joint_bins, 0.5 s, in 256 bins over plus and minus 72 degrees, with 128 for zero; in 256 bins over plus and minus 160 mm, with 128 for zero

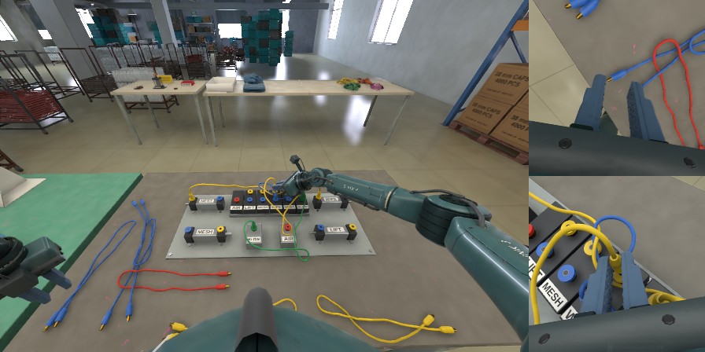R joints 66 28 -87 64 -78 25 -34, 652 -70 95, 50 62 -61, 78 -62 0, 11. L joints 22 111 -50 125 93 -59 -108, 269 450 152, -1 0 -100, 77 -64 -1, 24. Torso joints 427. Base. Head -2 39. Camera 115 -3 586, 78 -2 -63, -3 -100 0

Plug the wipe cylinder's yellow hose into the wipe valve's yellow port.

125 126 130 124 130 128 122 0 128 127 129 127 128 127 128 56 128 128 128 128 128 128
